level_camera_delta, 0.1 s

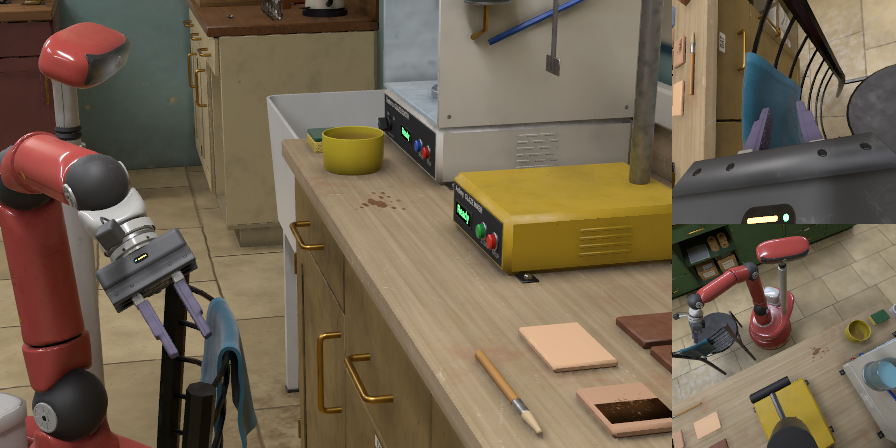R -183 528 1225, 52 72 -46, -85 40 -34, 34. Camera 1436, 0 30 95, 100 1 0

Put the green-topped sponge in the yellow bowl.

R500500500
